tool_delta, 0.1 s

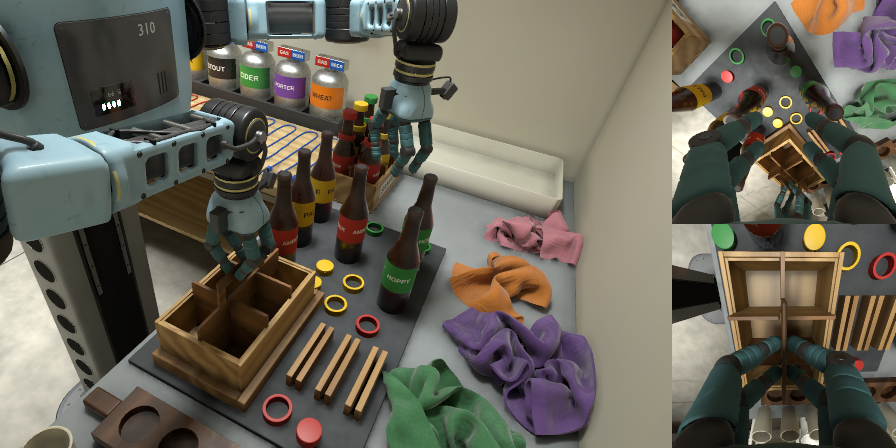R -99 444 485, 3 100 -1, 91 -3 -42, 3, tips 19 -9 131, 19 10 131, -19 9 132, -19 -10 131. L 136 313 634, 0 100 0, 45 0 -89, 43, tips 19 29 131, 19 -30 132, -19 -30 132, -19 30 132. Base. Camera 608, 6 59 81, 99 -11 0

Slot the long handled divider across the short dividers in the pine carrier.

R500500501500500500514t500490500i500509500m500510499r500490500 L501500500500500500492t500496499i500505499m500505499r500495499 B500500500
